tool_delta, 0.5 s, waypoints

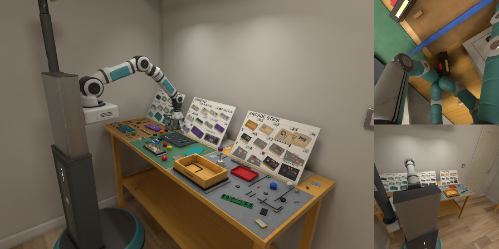R -73 606 1713, 1 100 0, 76 -1 65, 7, tips 0 -12 132, 107 -35 134, 7 9 133, -8 10 133, -108 -35 133. Base. Camera 1465, 0 31 95, 100 -1 0

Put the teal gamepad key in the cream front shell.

R500500479500500500496t500502498i499500500m499499499r501499499l506502505 B500500500
